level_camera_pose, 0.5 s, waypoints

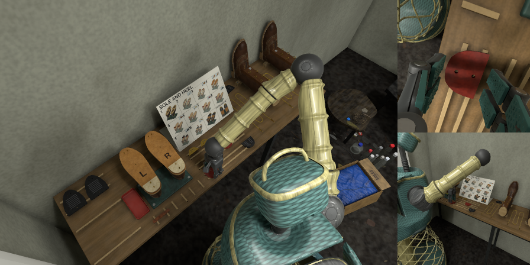R 41 1251 573, 0 100 -1, -66 0 75, 58. Base. Camera 1299, -2 84 54, 100 3 0
R510813393500600499434500575058 B500500500

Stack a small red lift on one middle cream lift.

R510818393500600499434500575058
